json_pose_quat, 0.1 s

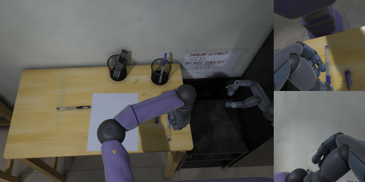R 530 -57 347, 26 88 -39, 86 -3 50, 19, tips 19 1 106, 26 36 98, 7 36 98. L 561 88 67, 41 29 -86, 76 40 51, 21, tips 17 -2 105, 26 -38 98, 7 -38 98. Camera 168 247 1012, 50 -2 -87, -5 -100 -1
{"right": {"position": [0.530, -0.057, 0.347], "rotation": [0.190, -0.497, -0.670, -0.517], "gripper": 0.019, "thumb": [0.019, 0.001, 0.106], "index": [0.026, 0.036, 0.098], "middle": [0.007, 0.036, 0.098]}, "left": {"position": [0.561, 0.088, 0.067], "rotation": [0.108, 0.489, 0.831, 0.241], "gripper": 0.021, "thumb": [0.017, -0.002, 0.105], "index": [0.026, -0.038, 0.098], "middle": [0.007, -0.038, 0.098]}}

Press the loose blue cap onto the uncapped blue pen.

{"right": {"position": [0.527, -0.065, 0.330], "rotation": [0.169, -0.475, -0.712, -0.488], "thumb": [0.019, 0.000, 0.106]}, "left": {"position": [0.562, 0.091, 0.070], "rotation": [0.119, 0.554, 0.786, 0.247], "index": [0.026, -0.038, 0.099]}}
